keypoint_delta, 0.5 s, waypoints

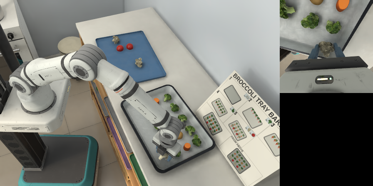R 142 980 454, 0 100 1, 77 0 -64, 50. Base. Camera 1030, 3 78 63, 100 -4 0

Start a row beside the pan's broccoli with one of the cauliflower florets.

R500525500488500509511500490 B500500500
